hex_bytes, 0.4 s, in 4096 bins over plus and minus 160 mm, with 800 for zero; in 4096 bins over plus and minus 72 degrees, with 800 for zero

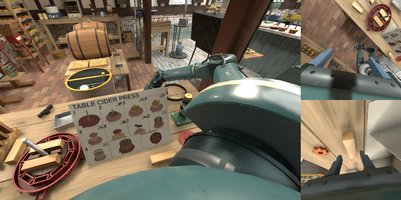R -44 520 530, -50 85 -16, 28 -1 -96, 54. L -471 61 -131, 0 100 0, 70 0 72, 110. Base. Head -46 43. Camera 597, 0 68 73, 100 0 0

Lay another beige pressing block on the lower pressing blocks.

8DE81E8EA8157FF81F825800800800800800800000800800800800800
